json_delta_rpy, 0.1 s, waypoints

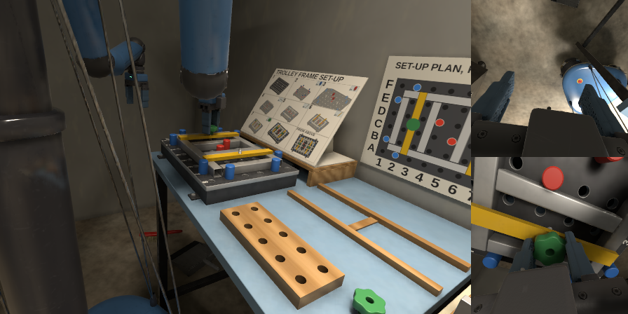R 430 43 107, 0 0 -100, -99 -13 0, 43. L 434 464 132, 0 0 -100, 0 -100 0, 94. Base. Camera -244 -519 331, 78 52 -34, 58 -81 9

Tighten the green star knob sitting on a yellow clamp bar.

{"right": {"position": {"x": -0.5, "y": 0.9, "z": 0.9}, "rotation": {"roll": 0.0, "pitch": 0.0, "yaw": -16.2}, "grip": 0.35}, "left": {"position": {"x": -0.5, "y": 0.4, "z": 0.1}}, "base": {"forward": 0.1, "left": 0.4, "turn_left": 0.0}}
